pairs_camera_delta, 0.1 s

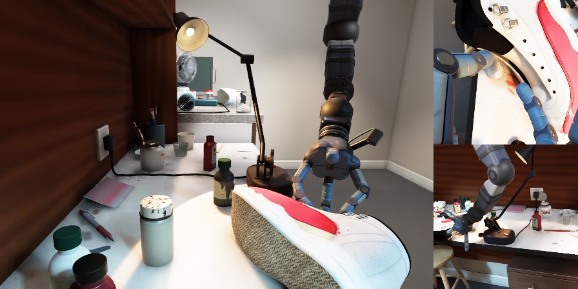R 192 108 483, -33 72 -61, -92 -11 38, 43, tips 0 -30 147, 115 0 129, 0 30 147, -115 0 129. Base. Camera 1033, 2 -97 -24

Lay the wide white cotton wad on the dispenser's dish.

position x=+0 y=+2 z=+0 index index_x=+0 index_y=+0 index_z=+0 middle middle_x=+0 middle_y=+0 middle_z=+0 ring ring_x=+0 ring_y=+0 ring_z=+0
